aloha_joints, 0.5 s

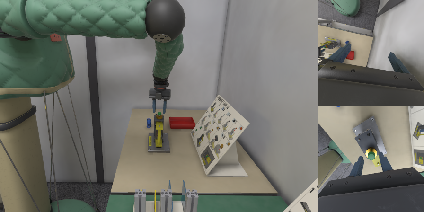R joints 93 17 -118 109 -97 63 15, 622 81 197, 0 0 -100, 98 -21 0, 44. L joints 99 -7 63 137 64 102 46, 302 578 640, 0 0 -100, 0 100 0, 110. Torso joints 863. Base. Camera 586 -992 602, 3 94 -33, 100 -2 3
[1.721, -0.127, 1.104, 2.388, 1.112, 1.785, 0.796, 1.00, 1.616, 0.289, -2.063, 1.895, -1.696, 1.104, 0.269, 0.40, 0.863, 0.000, 0.000, 0.000]

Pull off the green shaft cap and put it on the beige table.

[1.723, -0.127, 1.102, 2.387, 1.109, 1.786, 0.796, 1.00, 1.610, 0.287, -2.068, 1.890, -1.706, 1.097, 0.271, 0.40, 0.862, 0.000, 0.000, 0.000]
